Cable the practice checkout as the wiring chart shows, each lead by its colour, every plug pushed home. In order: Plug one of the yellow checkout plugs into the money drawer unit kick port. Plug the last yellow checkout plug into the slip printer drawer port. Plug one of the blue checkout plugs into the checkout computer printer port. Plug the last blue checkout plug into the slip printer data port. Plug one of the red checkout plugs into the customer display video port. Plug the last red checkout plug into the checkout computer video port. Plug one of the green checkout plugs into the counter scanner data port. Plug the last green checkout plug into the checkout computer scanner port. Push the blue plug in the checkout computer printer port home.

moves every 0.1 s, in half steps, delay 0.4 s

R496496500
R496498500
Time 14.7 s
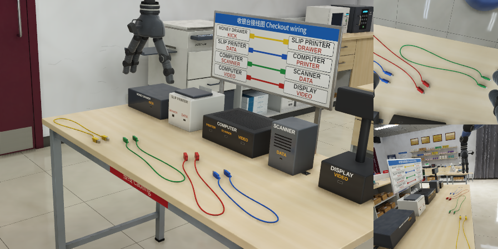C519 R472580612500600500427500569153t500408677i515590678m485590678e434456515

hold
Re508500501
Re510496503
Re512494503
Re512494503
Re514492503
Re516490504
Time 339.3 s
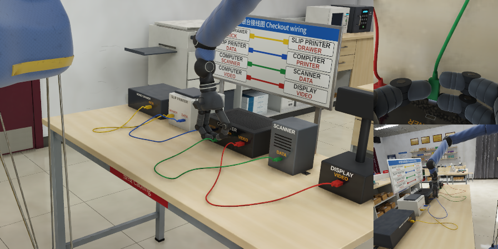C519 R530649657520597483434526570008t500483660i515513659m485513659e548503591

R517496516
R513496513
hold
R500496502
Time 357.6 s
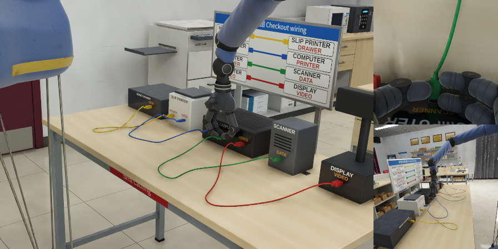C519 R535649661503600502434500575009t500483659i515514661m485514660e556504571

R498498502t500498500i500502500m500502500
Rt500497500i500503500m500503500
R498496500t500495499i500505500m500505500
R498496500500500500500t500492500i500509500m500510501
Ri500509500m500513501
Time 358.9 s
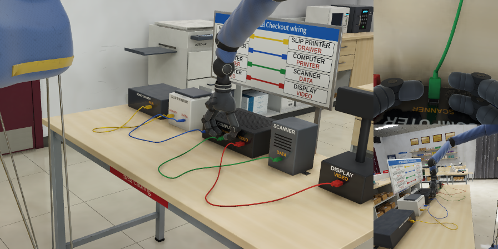C519 R535649662504600503434500575031t500474658i515525660m485529660e556504571

R492506495502494498500
R494504497
hold
hold
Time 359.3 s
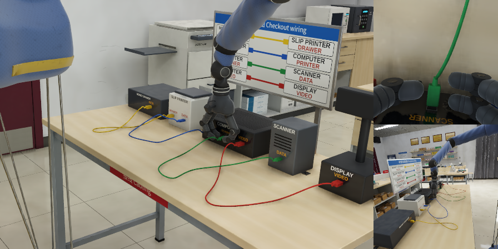C519 R534652661505600504430500572030t500474658i515525660m485527660e556506570

hold
Rt500504500i500495500m500495500
hold
Rt500504500m500495500
Rt500503500i500495500m500495500
Rt500503500i500495500m500495500
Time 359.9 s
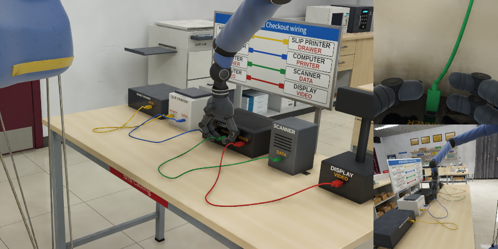C519 R534653660505600505429500570029t500474658i515525660m485525660e556506569

Rt500503500i500495500m500495500
Rt500504500i500495500m500495500
Rt500504500i500495500m500495500
Rt500499500i500495500m500501500
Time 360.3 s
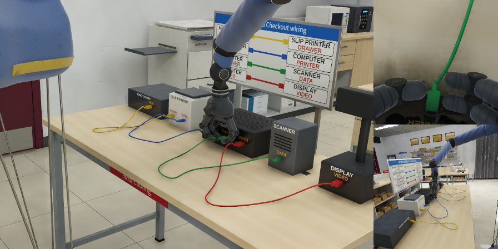C519 R534653660505600505429500570019t500478659i515520660m485520660e556506569

Ri500495500m500501499
Rt500502498i500499499m500498499
Rt500508497i500497498m500494498
Rt500510496i500496497m500492498
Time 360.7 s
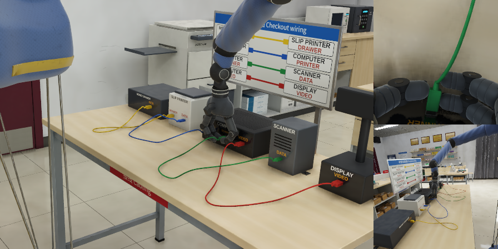C519 R534653660505600505429500570011t500481659i515514660m485515660e556506569

Rt500509496i500495497m500493497
Rt500509496i500494497m500492497
Rt500509495
hold
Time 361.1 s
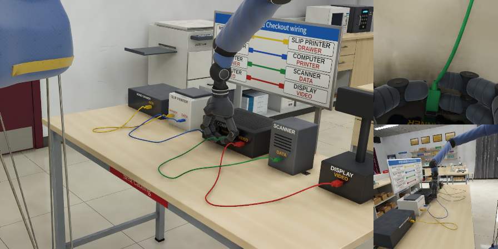C519 R534653660505600505429500570010t500481659i515511660m485515660e556506569

hold
R500494502
R502492504
R504492504t500510495i500493497m500491496
R505492507t500511494i500492496m500490495
R509492509t500512494i500491496m500489495e497494514
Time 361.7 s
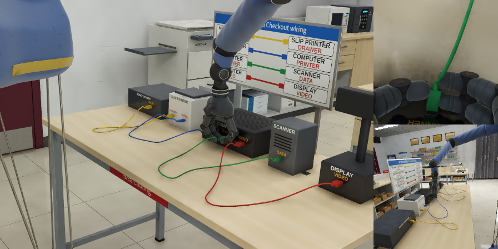C519 R534653660505600505429500570008t500482659i515511660m485514660e556506569

R511494511t500513493m500489494e497494512
R511494513
R509494511i500490495
hold
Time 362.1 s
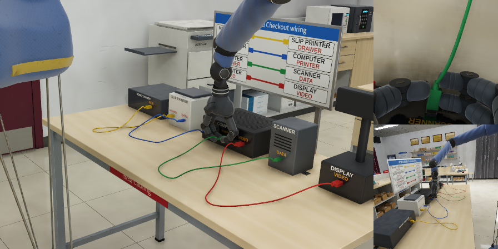C519 R534652660505600505429500570008t500482659i515511659m485514661e556506569

R507492509
hold
hold
R505494509
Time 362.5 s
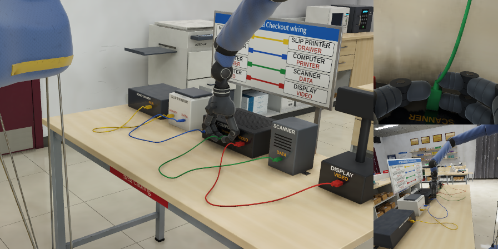C519 R535652661505600505429500570008t500483659i515511660m485514660e556505570

R501494506
R500494504
R498494502
R496494500
R494494497
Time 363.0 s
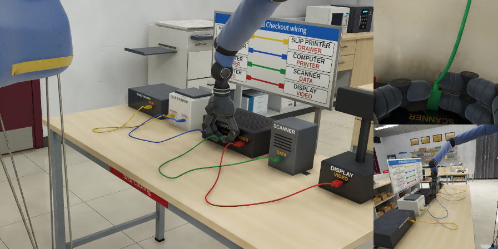C519 R535652661505600505429500570008t500483659i515511659m485514660e556505570

hold
Rt500511494i500492496m500489495
Rt500512493i500491495m500488494
hold
